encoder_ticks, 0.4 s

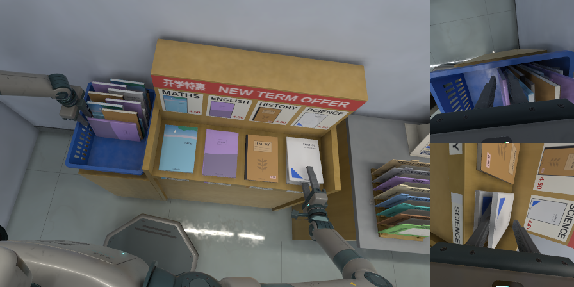R joints 34 75 -95 79 86 36 89, 549 -627 178, 90 11 -42, 42 5 91, 58. L joints 81 45 -125 90 82 -49 -34, 577 349 156, 0 0 -100, 99 11 0, 33. Torso joints 870. Base. Camera 194 -207 1248, 35 -1 -94, 21 -97 9
2436,2899,966,2943,3028,2455,3061,58,2972,2561,631,3073,2976,1488,1666,33,870,0,0,2048

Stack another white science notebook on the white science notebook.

2471,2965,969,3030,3065,2273,3014,58,2930,2556,651,3086,2920,1492,1716,33,870,0,0,2048
